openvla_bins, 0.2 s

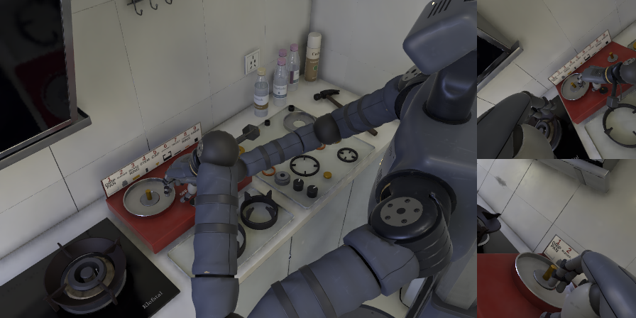R -198 110 1261, -49 61 62, -85 -49 -18, 34, tips 14 17 126, 24 66 125, 6 65 125, -10 40 66, -21 39 60. L -92 73 906, 3 74 68, 69 48 -54, 96, tips 15 12 123, 21 -106 124, 4 -106 125, -13 -107 122, -28 -104 102. Base. Camera 1026, -3 -74 -67

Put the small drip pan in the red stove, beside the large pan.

147 107 134 128 147 136 70 129 137 127 128 128 128 128 128 128 128 128 128 128 128 128 128 128 128 128 128 128 255 128 128 128 128 128 128 128 128 128 128 128 128 128 128 128 128 128 128
